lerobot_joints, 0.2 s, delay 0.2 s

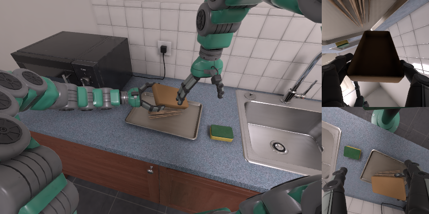R joints -3 -2 2 23 -4 31 -87, 413 -214 251, 0 0 -100, 0 100 0, 126, tips 0 -75 146, 12 74 147, -12 74 147. L joints -12 11 22 27 56 20 107, 590 -97 129, 9 -99 -14, 91 3 41, 103, tips 0 61 146, 12 -58 147, -12 -60 147. Camera 32 -13 587, 72 -12 -68, -16 -99 0
{"right_j1.pos": -2.8, "right_j2.pos": -1.6, "right_j3.pos": 2.0, "right_j4.pos": 22.9, "right_j5.pos": -3.9, "right_j6.pos": 31.0, "right_j7.pos": -87.1, "right_grip.pos": 100, "right_thumb_x.pos": 0.0, "right_thumb_y.pos": -74.9, "right_thumb_z.pos": 145.6, "right_index_x.pos": 11.5, "right_index_y.pos": 73.6, "right_index_z.pos": 146.7, "right_middle_x.pos": -11.5, "right_middle_y.pos": 73.6, "right_middle_z.pos": 146.7, "left_j1.pos": -12.1, "left_j2.pos": 11.2, "left_j3.pos": 22.0, "left_j4.pos": 27.1, "left_j5.pos": 55.8, "left_j6.pos": 20.0, "left_j7.pos": 106.6, "left_grip.pos": 82, "left_thumb_x.pos": 0.0, "left_thumb_y.pos": 61.4, "left_thumb_z.pos": 145.5, "left_index_x.pos": 11.5, "left_index_y.pos": -57.7, "left_index_z.pos": 146.6, "left_middle_x.pos": -11.5, "left_middle_y.pos": -59.7, "left_middle_z.pos": 146.8}

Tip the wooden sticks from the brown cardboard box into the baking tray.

{"right_j1.pos": -2.8, "right_j2.pos": -1.6, "right_j3.pos": 2.0, "right_j4.pos": 22.9, "right_j5.pos": -3.9, "right_j6.pos": 31.0, "right_j7.pos": -87.1, "right_grip.pos": 100, "right_thumb_x.pos": 0.0, "right_thumb_y.pos": -74.9, "right_thumb_z.pos": 145.6, "right_index_x.pos": 11.5, "right_index_y.pos": 73.6, "right_index_z.pos": 146.8, "right_middle_x.pos": -11.5, "right_middle_y.pos": 73.6, "right_middle_z.pos": 146.8, "left_j1.pos": -11.9, "left_j2.pos": 11.3, "left_j3.pos": 23.2, "left_j4.pos": 27.6, "left_j5.pos": 56.7, "left_j6.pos": 19.5, "left_j7.pos": 107.2, "left_grip.pos": 70, "left_thumb_x.pos": 0.0, "left_thumb_y.pos": 52.9, "left_thumb_z.pos": 146.8, "left_index_x.pos": 11.5, "left_index_y.pos": -51.7, "left_index_z.pos": 147.9, "left_middle_x.pos": -11.5, "left_middle_y.pos": -50.6, "left_middle_z.pos": 147.9}
